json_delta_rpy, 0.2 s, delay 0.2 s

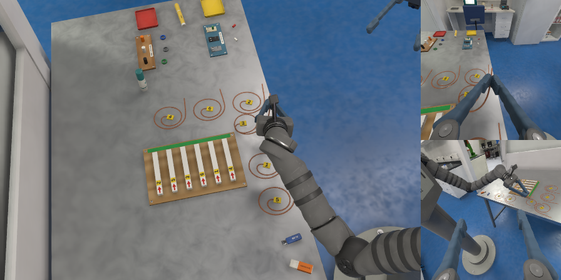R 349 -306 286, 17 89 -43, 98 -21 -6, 124. L 623 -77 118, 38 -79 -47, -92 -37 -12, 0. Camera 340 752 1326, 28 -45 -85, -91 -42 -8

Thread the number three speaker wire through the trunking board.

{"left": {"position": {"x": 14.0, "y": 4.7, "z": 42.2}, "rotation": {"roll": -3.6, "pitch": 0.6, "yaw": 5.5}}}
